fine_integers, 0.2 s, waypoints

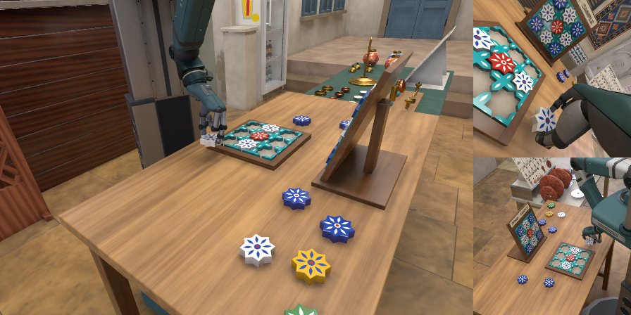R 302 9 67, 7 -18 -98, 96 27 2, 29, tips 16 16 125, 16 76 126, 6 44 67. Base. Camera 954 -259 392, -77 41 -49, 48 87 -4
30218,910,6702,17995,23615,-1566,2922,1555,1572,12461,1580,7591,12585,649,4397,6702,0,0,0

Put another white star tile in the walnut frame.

27863,6157,6586,15620,25431,-1138,1421,1552,2081,12424,1616,7084,12537,647,4397,6692,8,-1,2
